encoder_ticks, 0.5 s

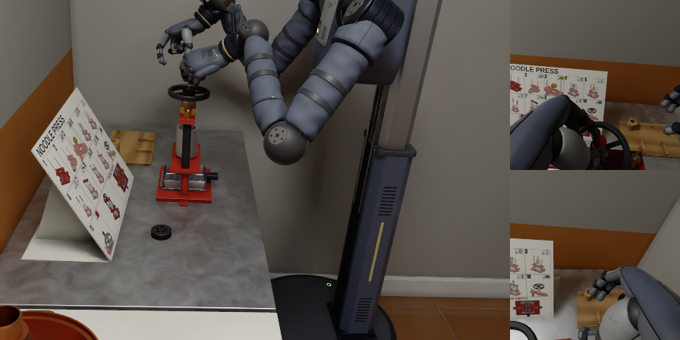R joints 24 18 -18 129 15 -103 62, 509 -142 327, 16 42 -90, 91 -40 -3, 45, tips 15 16 125, 24 77 125, 6 77 125, -10 40 66, -22 39 59. L joints 33 22 -52 134 8 -93 97, 454 -4 324, 21 -59 -78, -94 -34 0, 8, tips 15 -29 124, 15 -61 125, 7 -45 63, -10 -43 56, -22 -42 51. Torso joints 786. Base. Camera 456 1421 738, -12 -90 -42, -99 9 9
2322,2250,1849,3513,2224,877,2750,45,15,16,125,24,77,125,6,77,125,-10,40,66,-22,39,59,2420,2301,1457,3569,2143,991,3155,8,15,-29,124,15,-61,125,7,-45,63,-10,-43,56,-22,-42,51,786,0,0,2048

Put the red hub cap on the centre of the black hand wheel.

2322,2251,1849,3513,2224,877,2750,46,14,16,124,24,77,125,6,77,125,-10,40,65,-22,39,60,2420,2301,1460,3558,2145,1001,3152,0,16,-46,119,18,-45,120,7,-44,63,-10,-43,56,-21,-42,51,786,0,0,2048
